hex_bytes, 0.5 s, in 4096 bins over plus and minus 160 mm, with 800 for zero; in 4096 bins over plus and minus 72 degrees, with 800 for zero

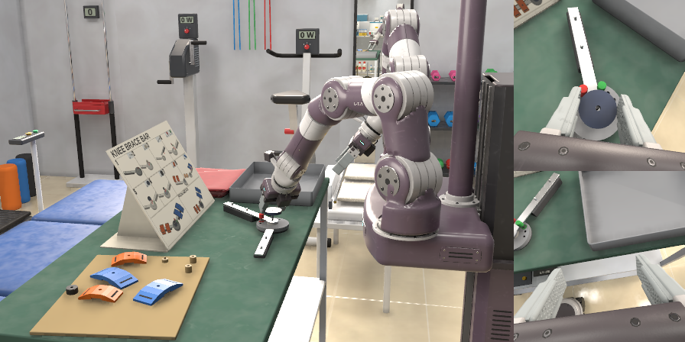R 245 480 1813, -62 77 15, 22 0 97, 94. L 34 547 1625, -21 72 66, 95 0 31, 49. Base. Camera 614, 0 26 96, 100 2 0

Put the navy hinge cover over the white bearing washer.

8008008008008008000007BC7FD8767FA7FB7FB914800800800
